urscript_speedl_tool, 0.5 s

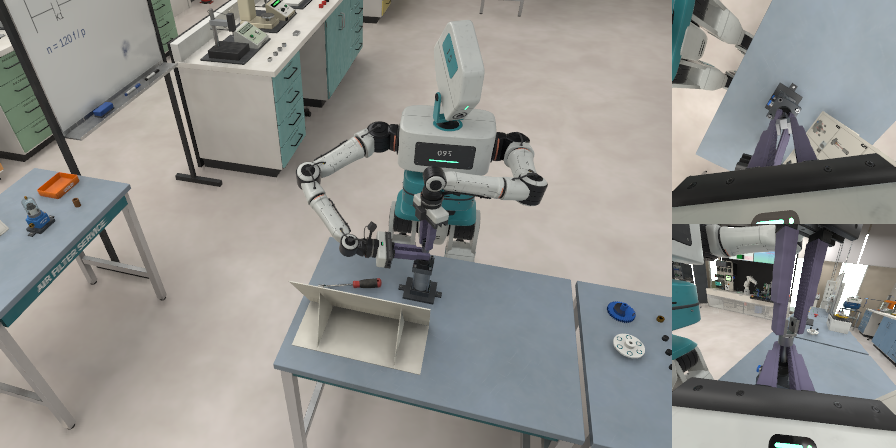R 268 1158 1176, 99 14 -4, -4 0 -100, 15. L 265 1110 1176, 0 100 0, 42 0 -91, 25. Base. Camera 1348, -2 65 76, 100 3 0

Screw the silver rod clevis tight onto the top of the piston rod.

speedl(in_tool([0.000, 0.000, 0.000, 0.00, 0.00, 0.00]), a=5) # right
rq_move(255) # right
speedl(in_tool([0.000, 0.000, 0.000, 0.00, 0.00, -0.19]), a=5) # left
rq_move(182) # left
set_base([0.000, 0.000, 0.000])
